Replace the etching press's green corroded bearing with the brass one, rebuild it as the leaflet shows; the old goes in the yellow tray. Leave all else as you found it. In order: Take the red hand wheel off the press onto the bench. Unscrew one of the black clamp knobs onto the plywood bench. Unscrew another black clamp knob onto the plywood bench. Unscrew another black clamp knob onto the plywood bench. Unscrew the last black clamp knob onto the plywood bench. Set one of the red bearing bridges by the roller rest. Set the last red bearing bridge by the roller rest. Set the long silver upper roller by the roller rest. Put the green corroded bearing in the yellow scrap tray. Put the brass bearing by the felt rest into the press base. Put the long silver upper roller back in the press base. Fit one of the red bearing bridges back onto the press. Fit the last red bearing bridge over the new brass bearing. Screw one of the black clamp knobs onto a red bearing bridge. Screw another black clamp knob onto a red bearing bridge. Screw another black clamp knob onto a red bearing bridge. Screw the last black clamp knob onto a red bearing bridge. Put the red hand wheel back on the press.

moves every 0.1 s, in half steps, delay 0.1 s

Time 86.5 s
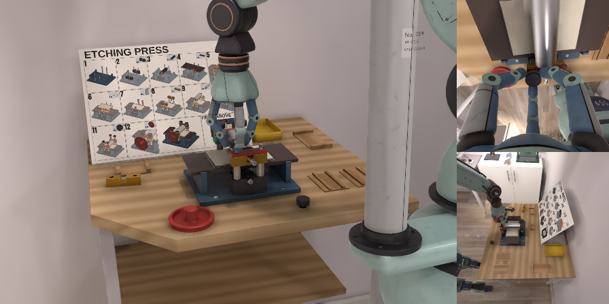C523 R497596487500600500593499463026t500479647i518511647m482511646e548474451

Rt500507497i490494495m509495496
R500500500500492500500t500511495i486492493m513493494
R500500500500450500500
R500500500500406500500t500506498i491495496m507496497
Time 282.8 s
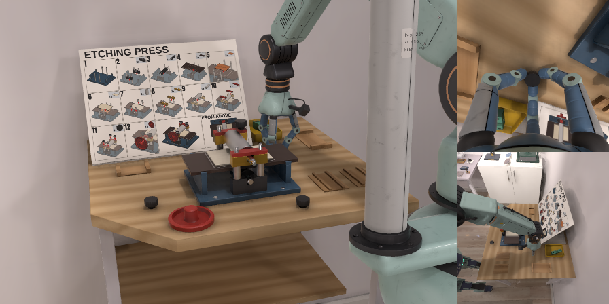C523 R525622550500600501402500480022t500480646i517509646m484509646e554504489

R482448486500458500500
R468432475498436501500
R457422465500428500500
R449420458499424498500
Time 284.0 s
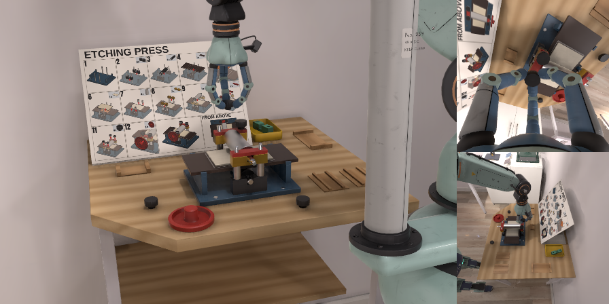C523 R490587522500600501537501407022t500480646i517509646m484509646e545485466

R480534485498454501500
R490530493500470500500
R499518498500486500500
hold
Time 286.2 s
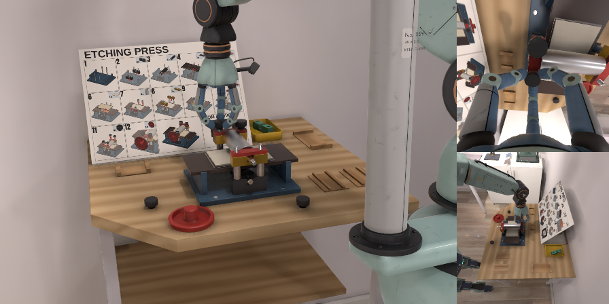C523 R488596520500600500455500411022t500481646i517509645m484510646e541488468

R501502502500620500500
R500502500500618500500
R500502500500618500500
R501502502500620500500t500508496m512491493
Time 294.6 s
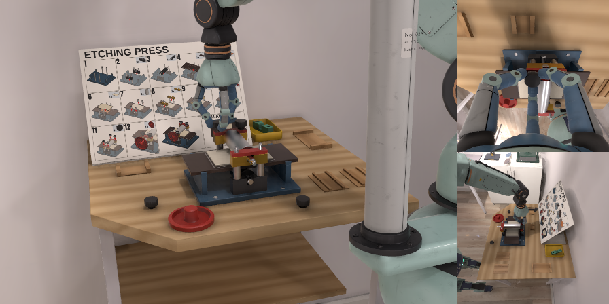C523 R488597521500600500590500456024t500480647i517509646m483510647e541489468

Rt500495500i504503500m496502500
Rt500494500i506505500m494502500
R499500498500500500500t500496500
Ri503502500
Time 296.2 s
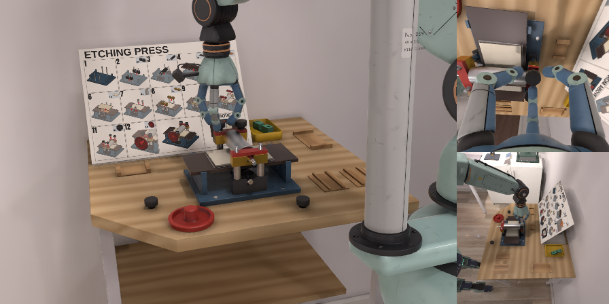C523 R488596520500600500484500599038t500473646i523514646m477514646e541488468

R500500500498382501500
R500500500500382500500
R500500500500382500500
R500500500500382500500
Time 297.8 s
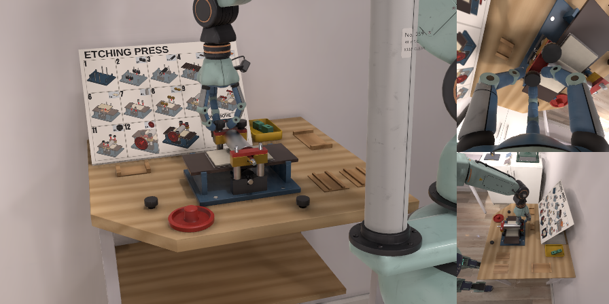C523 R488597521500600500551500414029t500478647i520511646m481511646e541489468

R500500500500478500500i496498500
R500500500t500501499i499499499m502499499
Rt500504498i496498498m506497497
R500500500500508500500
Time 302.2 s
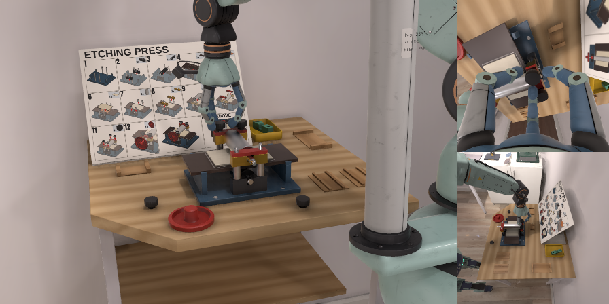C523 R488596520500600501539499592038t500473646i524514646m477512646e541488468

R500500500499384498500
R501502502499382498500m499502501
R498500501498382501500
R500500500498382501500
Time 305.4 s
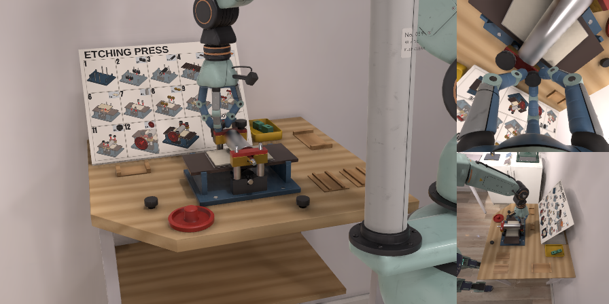C523 R488597521500600500400500491022t500481646i517510645m484510646e541489468

R500500500500618500500
R500500500500618500500
R500500500500620500500
R500500500500618500500
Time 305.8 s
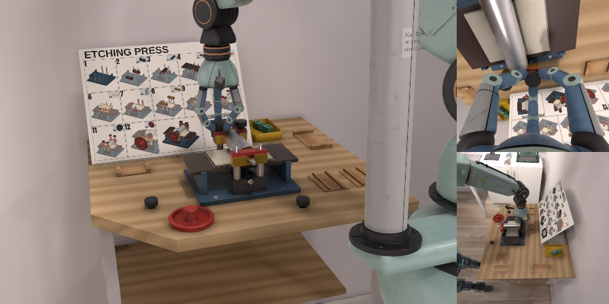C523 R488597521500600500424500565022t500481646i517510645m484510646e541489468

R500500500500616500500
R500500500500618500500
R500500500500618500500
R500500500500618500500
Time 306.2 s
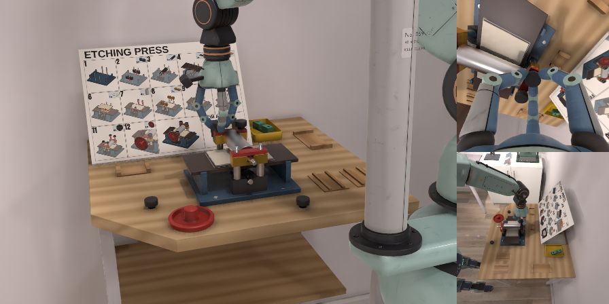C523 R488597521500600500503500600022t500481646i516510645m484510646e541489468

R500500500500618500500
R500500500500618500500i492496496m508489494
R500500500500618500500t500508497i493497497m507490495
R500500500500616500500t500509496i492496496m509490494
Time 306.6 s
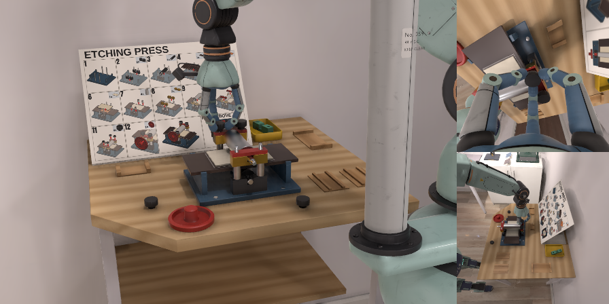C523 R488597521500600500586500551022t500481646i516510645m483509646e541489468

R500500500502618499500t500510495i490495495m511490493
R500500500502620499500t500508497i493496497m508493496
R500500500500618500500t500503499i498499499m503498499
R500500500500610500500t500499500i501501500m499501500
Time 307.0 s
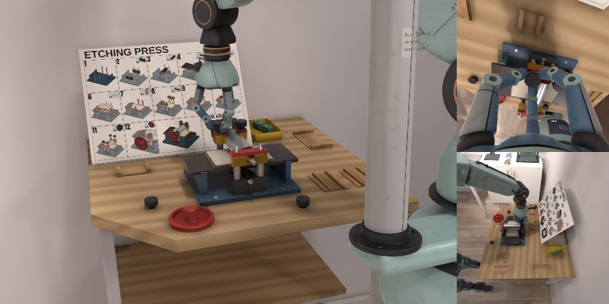C523 R488597521500600500594500465023t500480646i517510645m483510647e541489468

R500500500500568500500t500497500i503502500m497501500
Rt500495500i504503500m496502500
Rt500493500i506504501m494502500
R500500500500500500500t500495500i507504501
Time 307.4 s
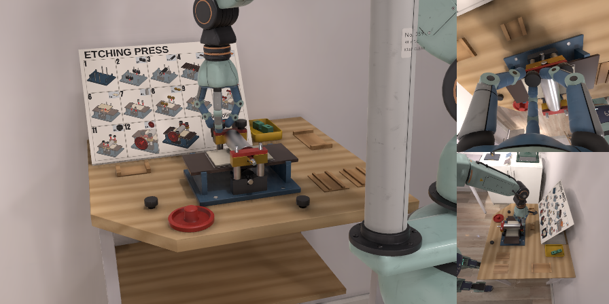C523 R488597521500600500585500447031t500475646i519511645m479512647e541489468

Ri508505502
R503500501500492500500i508505502m499501500
R503498501500450500500i507505502
R502494499500406500500i507505502
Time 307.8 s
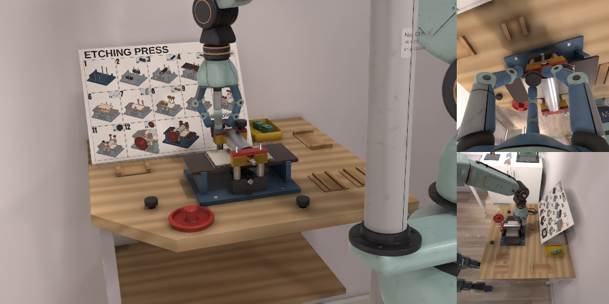C523 R488597521500600500596500471041t500473646i527515647m476513647e541489468

R500494500500386500500i500501500
R500498500500382500500i496498500
R500502500500382500500
R500500500498384501500
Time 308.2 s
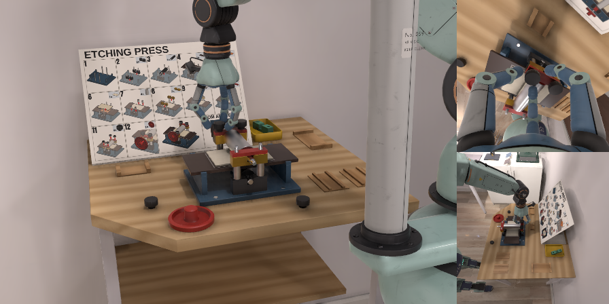C523 R488596521500600500588500547040t500473646i525515647m476514647e541489468

R500500500498382501500
R500500500500382500500
R500500500500382500500
R501500502500382500500
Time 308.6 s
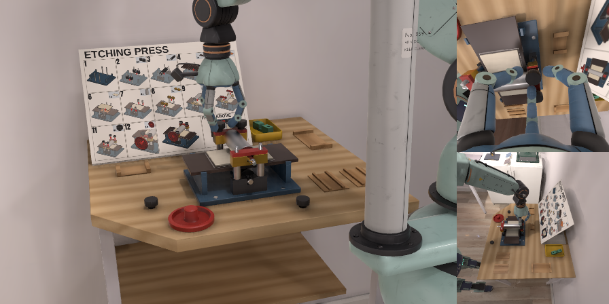C523 R488596520500600500507500600038t500473646i524514647m477512646e541489468

R501502502498382501500
R500500500498384501500
R500500500500382500500
R500500500500382500500
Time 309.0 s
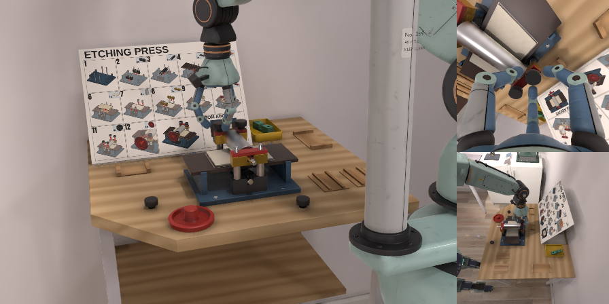C523 R488596520500600500426500567039t500473646i524514647m477513646e541489468

R498500501500384500500
R498500501500382500500
R500500500500382500500
R500500500500384500500
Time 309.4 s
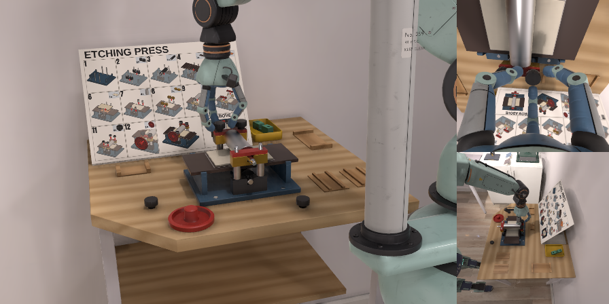C523 R488596521500600500400500495039t500473646i524514647m477513646e541489468

R500500500500384500500
R500500500500382500500
R500500500500382500500
R500500500500382500500
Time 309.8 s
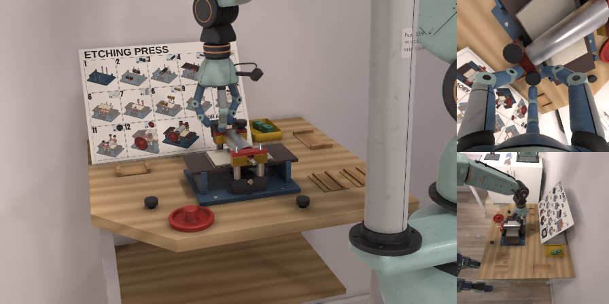C523 R488596521500600500451500413039t500473646i524514647m477513646e541489468

R500502500500382500500
R500504500500382500500t500504500i495497499m504498500
R500504500500382500500
R500504500500392500500t500504500i495497499m504498500
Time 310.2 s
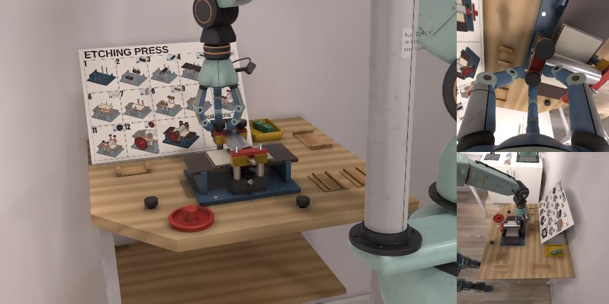C523 R488597521500600500537500407031t500476646i520512646m480512647e541489468

R500502500500432500500t500504500i496497500m504497500
Rt500504500i496498500m504497500
R500500500500496500500t500501500i500499500m501499500
Rt500505498i493495497m507496497
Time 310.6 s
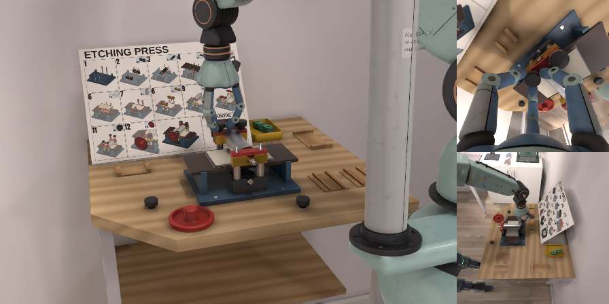C523 R488597521500600500555500416026t500479646i518511647m482510647e541489468

Rt500512494i485490491m516491491
R500502500500510500500t500518491i477486485m523487485
R500500500500550500500i478487486m522488486
R500500500500592500500t500516492i479489487
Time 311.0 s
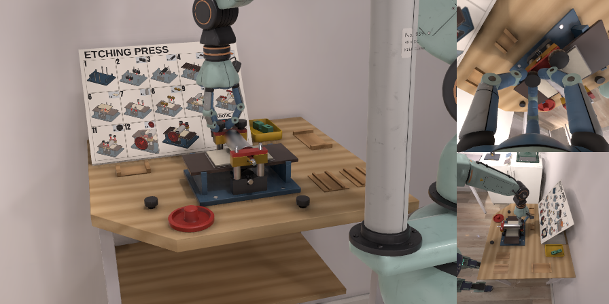C523 R488597520500600500540500408021t500481645i517508645m484510645e541489468

R500498500500610500500m520487487
R500498500500616500500i478490487
R500498500500616500500
R500498500500614500500
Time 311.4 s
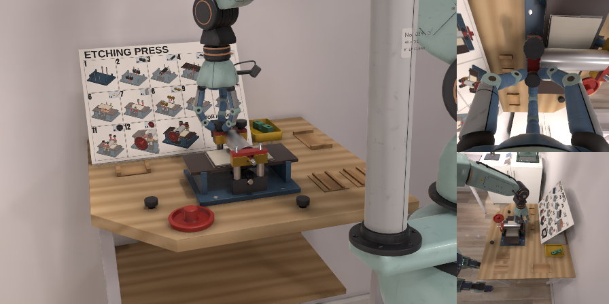C523 R488597520500600500447500415021t500481645i516509645m484509645e541489468

R500498500500614500500
R501498502500616500500
R501498502500616500500
R500498500500616500500i478491487
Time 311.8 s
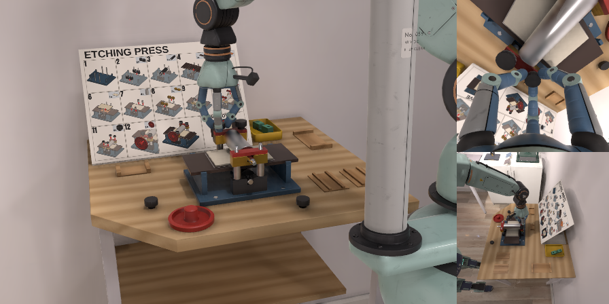C523 R488597520499600500401499487021t500482645i517508645m485510645e541489468

R500498500500614500500
R501498502500616500500
R500498500499616498500i475494487m517483487
R502498499500608500500i474496487m513480488
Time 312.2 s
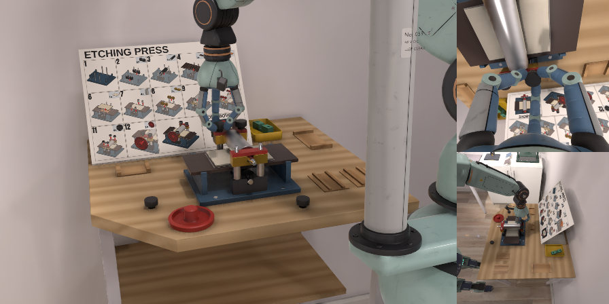C523 R488598521500600500426500567021t500481645i519505645m490515644e541489468

R500498500500568500500i473499486m511477488
R499498498500526500500i472500487m509475489
Ri474502488m508472488
Rt501516492i475504489m509471487
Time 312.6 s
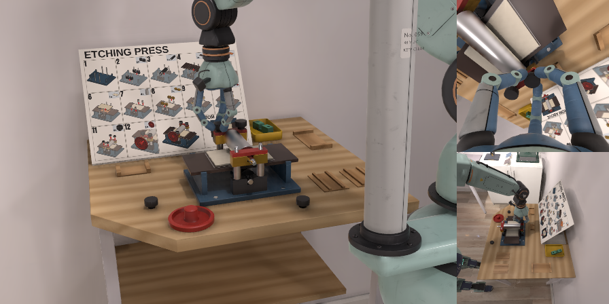C523 R488598520500600500441500581020t500481645i516503644m490516645e541489468

Rt500512494i482501492m509478490
Rt500504498i494500498m504494498
Rt500499500i501500500m499501500
Rt500497500i502502500m497501500
Rt500495500i503503500m495501500
hold
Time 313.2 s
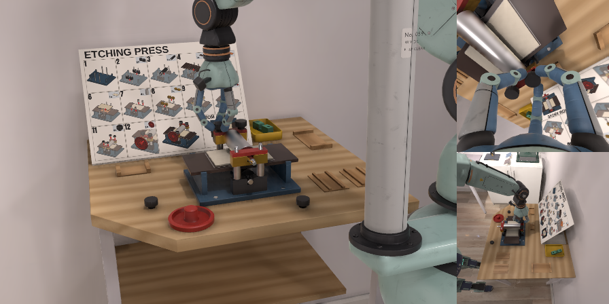C523 R488597520500600500441500581026t500479645i520503645m489518645e541489468

Rt500499500i501502499m497501500
hold
hold
hold
R500486500
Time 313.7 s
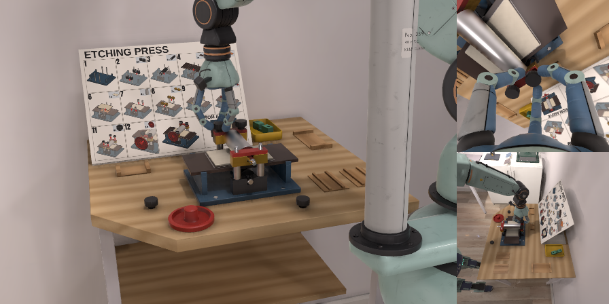C523 R488597520500600500441500581030t500477645i521505644m485519645e541489468

R497474499500496500500
R490470487500472500500
R478476473500446500500t500498501i501504502m496498501
R460490452500426500500t500497501i502506502m494496501
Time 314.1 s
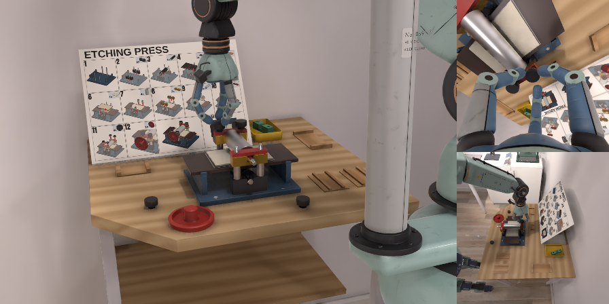C523 R487592519500600500430500571031t500477645i521505644m485519645e541486465

R442508432500414500500t500497501i502506502m494496501
R433522423500414500500i501504501m496497501
R433530423500418500500i501503501m497498501
R437536426498422501500t500499500
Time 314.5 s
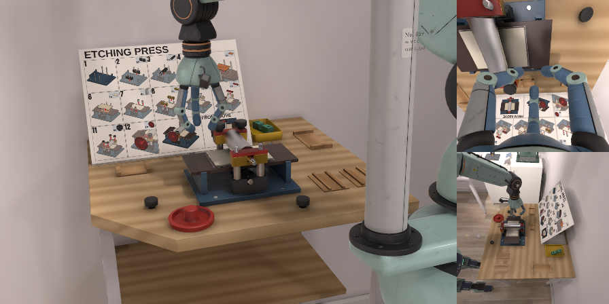C523 R472595502500600501400500509036t500474646i523512646m478514646e534488459

R437542428498426501500
R438546430500426500500
R442550432500424500500
R448556441498426501500
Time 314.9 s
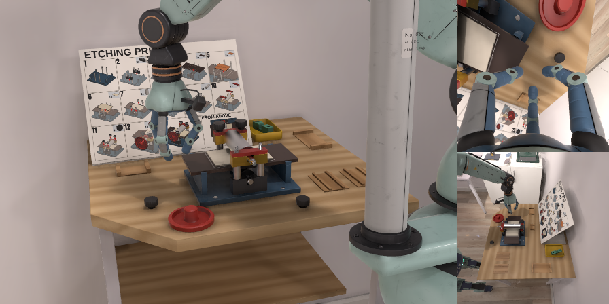C523 R460604488500600501409501459038t500473646i523513647m477514647e524494454

R457558450498430501500
R474546468501444502500
R489528485501464502500
R497514495498482501500
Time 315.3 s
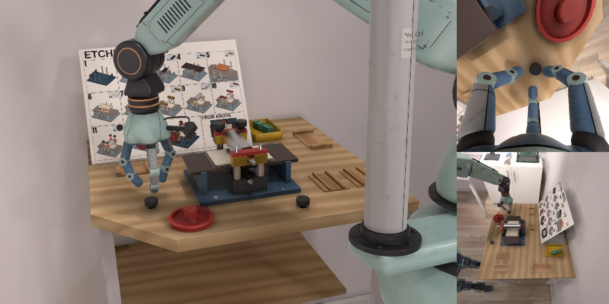C523 R452615478500600501439501420038t500473646i523513647m477514647e517501452

hold
hold
hold
R500508500
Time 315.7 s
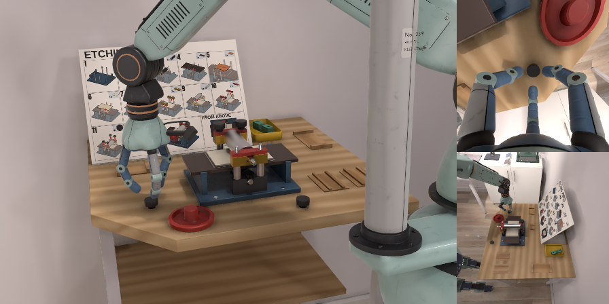C523 R452616478500600500441500419038t500473646i523513647m477514647e517501452

R499516498
R499524498
R499528498
R500526500
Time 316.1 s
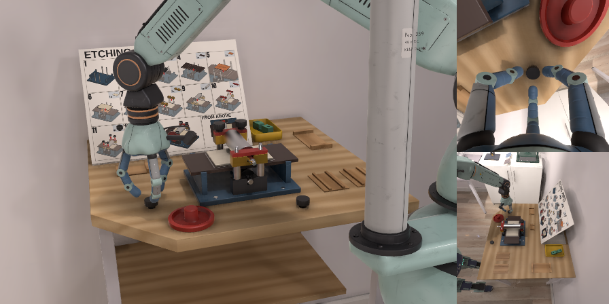C523 R452621478500600500441500419038t500473646i523513647m477514647e515504453

R500518500503500501500
hold
R502502499500500500500
R500500500
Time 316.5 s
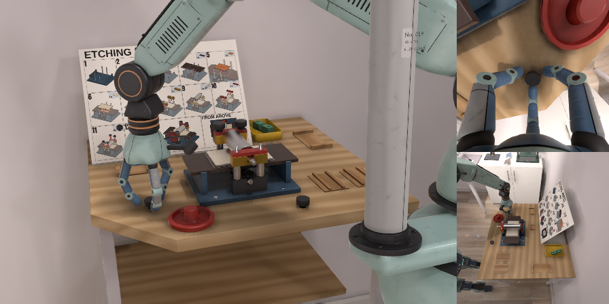C523 R452623478500600501441500419038t500473646i523513647m477514647e515505453

Rt500504500i495498500m504497500
hold
Rt500504500i495498500m504497500
Rt500504500i496498500m504498500
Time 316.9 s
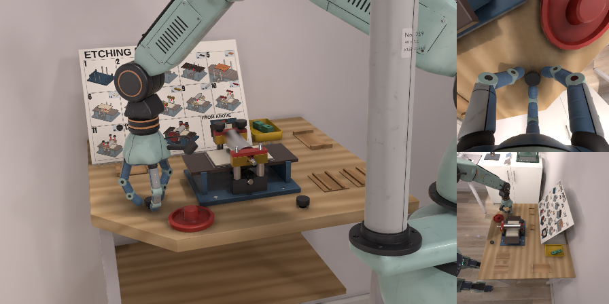C523 R452623478500600500441500419030t500477646i520512647m480511647e515505453

Rt500501500i498499499m502499499
Rt500505498i493496497m507496497
Rt500508497i489493495m511494495
Rt500507497i491494496m509495496
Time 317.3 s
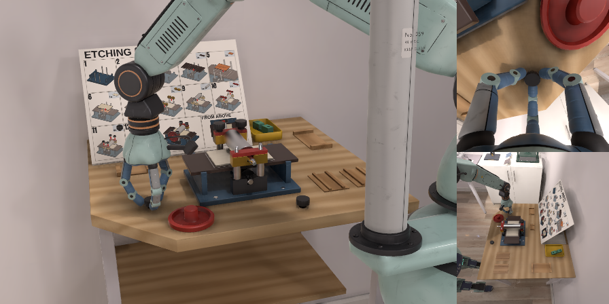C523 R452623478500600500441500419024t500479646i517510646m483509646e515505453

hold
hold
R503488501500494500500t500507497i491495496
R507472501500486500500m509495496
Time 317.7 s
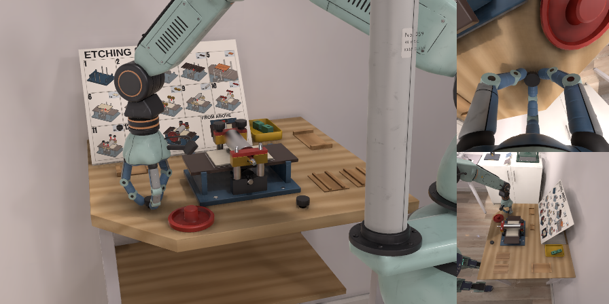C523 R452623478500600500442500419023t500480646i516509646m483509646e515504453

R524452504500468500500
R546436509500448500500i490495495
R565432512500440500500t500508497i489494495m510494495
R577434515499438498500t500509496i488493494m511493494
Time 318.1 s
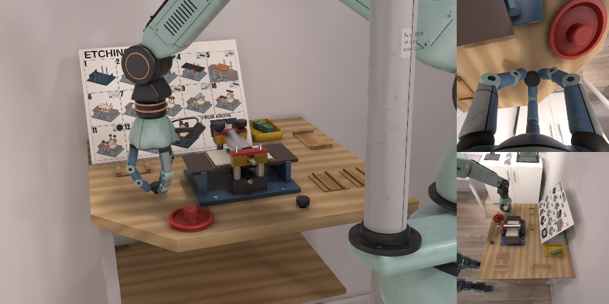C523 R461610480499600501473500404023t500480646i516510646m483509646e524492452

R585438516499438498500m512493494
R587444517499438498500
R590448518499436498500
R592452517499432498500
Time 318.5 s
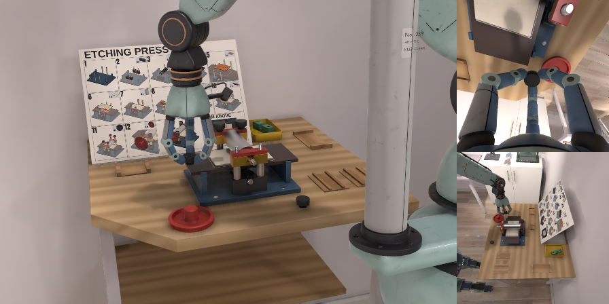C523 R478598483499600500515501401022t500480646i516509646m483509646e540478451

R583464516499434498500
R570476513501436497500
R546492509501448497500
R522504505499466498500
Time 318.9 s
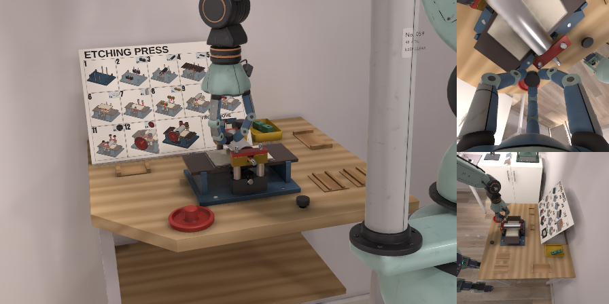C523 R496591486499600501563501422022t500480646i516509646m483509646e550472449

R505504502500484500500
R501502502500494500500
R500500500
hold
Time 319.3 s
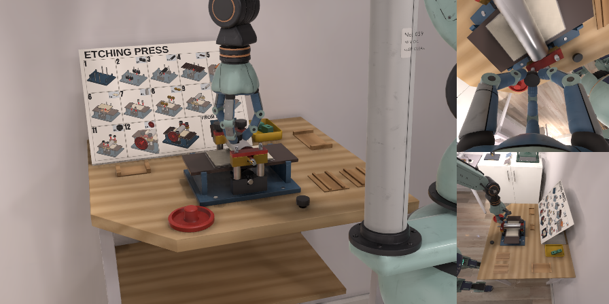C523 R497592487499600500569501428022t500480646i516509646m483509646e551472449

R500500500
R500506500
R500510500499502498500
R500512500
R500514500
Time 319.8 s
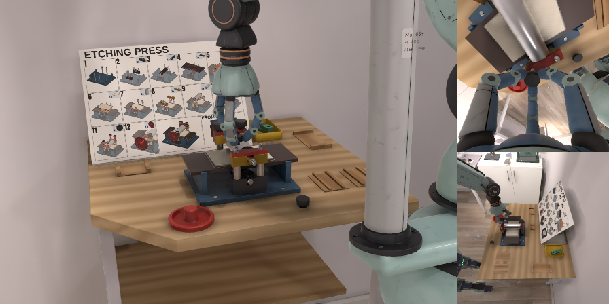C523 R497594487500600500568500427022t500480646i516509646m483509646e550473450

R502514499
R500512500
R500506500
R500502500
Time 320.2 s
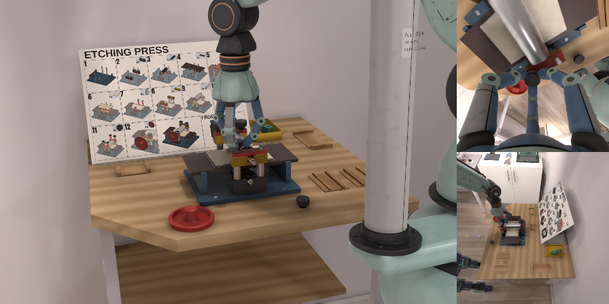C523 R497596487500600500568500427022t500480645i516509646m483509646e549473451

hold
hold
R500502500500550500500
R500502500500600500500
R500502500502616499500
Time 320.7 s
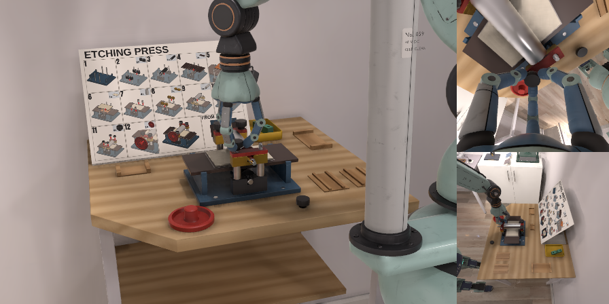C523 R497596486500600500538500407022t500481645i516509646m484510646e549473451

R500502500502620499500
R500502500500620500500
R501502502500618500500
R501502502500618500500
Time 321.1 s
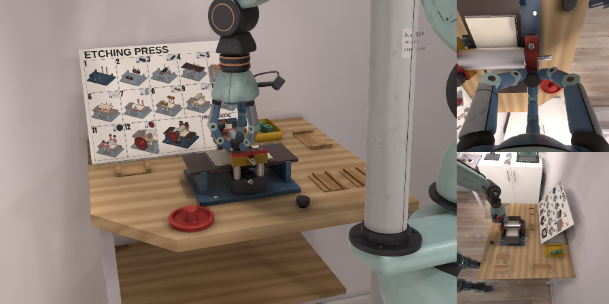C523 R497596486500600500441500419022t500481645i516509646m484510646e549473451

R501502502500620500500i488494494m511491494
R501502502502618499500
R501502502502620499500
R501502502500620500500
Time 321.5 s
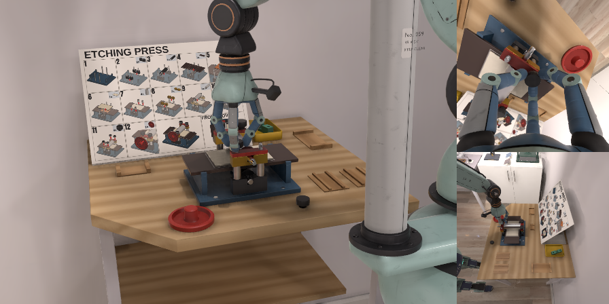C523 R497596486500600500401500484022t500481645i516510646m484510646e549473451

R503502501500620500500
R503502501500618500500
R503502501500618500500
R503502501502620499500
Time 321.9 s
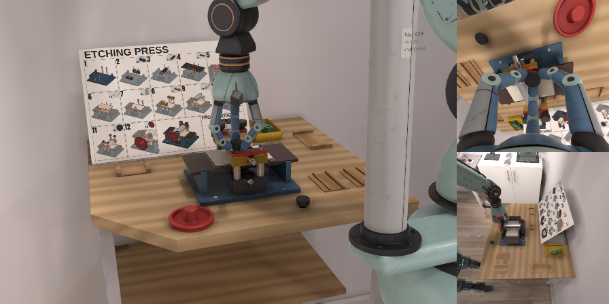C523 R497596487500600500426500567022t500481645i516510646m484510646e549473451

R503502501502620499500
R503502501500620500500
R503500501500620500500
R502500499500618500500i486494494
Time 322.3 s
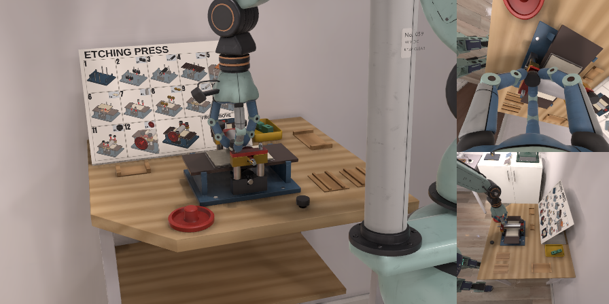C523 R497596487500600500507500600022t500480645i517509646m484509646e549473451

R502502499500618500500
R502500499500618500500
R502500499502618499500
R502502499502620499500
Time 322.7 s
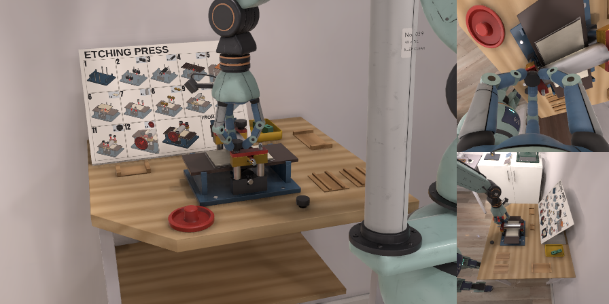C523 R497596487500600501589500546022t500480645i516509646m484509646e549473451

R501500497500618500500t500507498i490496496m508494496
R502500499500616500500t500502499i497499499m503498499
R500502500500610500500t500499500i501500500m499501500
R499502498500568500500t500497500i503502500m497502500
